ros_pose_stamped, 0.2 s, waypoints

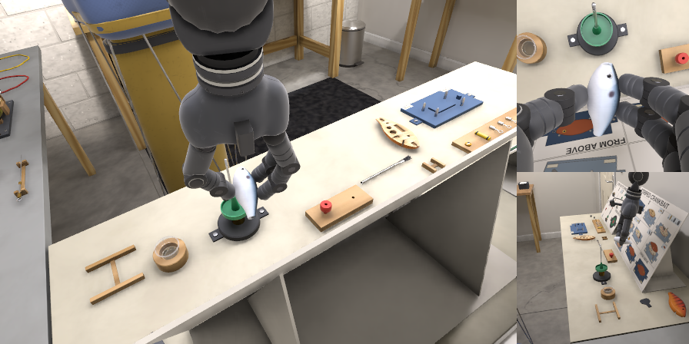R 745 -91 192, -22 5 -97, 25 97 -1, 26, tips 0 -25 176, 15 23 178, -15 23 178. Base. Camera 1037 -197 484, -68 30 -66, 48 87 -10
pose: {position: {x: 0.7452, y: -0.0911, z: 0.1917}, orientation: {x: -0.124, y: -0.986, z: -0.012, w: 0.114}}
gripper: {position: 0.0257}
thumb: {thumb_x: 0.0000, thumb_y: -0.0248, thumb_z: 0.1763}
index: {index_x: 0.0152, index_y: 0.0234, index_z: 0.1776}
middle: {middle_x: -0.0152, middle_y: 0.0233, middle_z: 0.1781}
base: {forward: 0.0000, left: 0.0000, turn_left: 0.000}

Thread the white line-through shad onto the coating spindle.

pose: {position: {x: 0.7319, y: -0.0944, z: 0.1983}, orientation: {x: -0.286, y: -0.948, z: -0.040, w: 0.134}}
gripper: {position: 0.0109}
thumb: {thumb_x: 0.0000, thumb_y: -0.0138, thumb_z: 0.1729}
index: {index_x: 0.0152, index_y: 0.0158, index_z: 0.1755}
middle: {middle_x: -0.0152, middle_y: 0.0140, middle_z: 0.1754}
